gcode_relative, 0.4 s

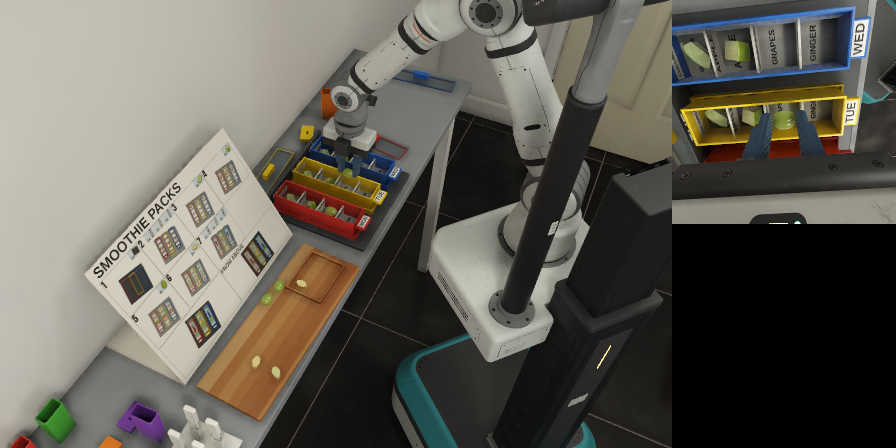R 390 298 935, 0 1 -100, -76 -65 0, 27. Base. Camera -616 748 2003, 61 -25 -75, -38 -92 0

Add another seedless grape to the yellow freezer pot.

G91 G1 X0.4 Y0.2 Z-19.0 A0.0 B0.0 C0.0 S26.1
